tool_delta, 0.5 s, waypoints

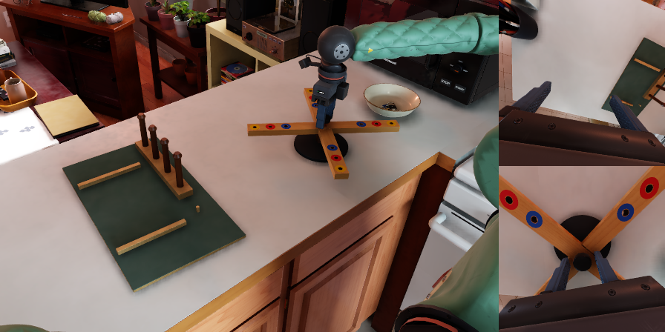R 214 649 1022, 0 100 0, 52 0 86, 46. L -518 412 585, 0 100 0, 73 0 69, 110. Camera 1655, 1 62 78, 100 -2 0

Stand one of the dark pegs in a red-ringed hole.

R500501500500500500477 L500500501
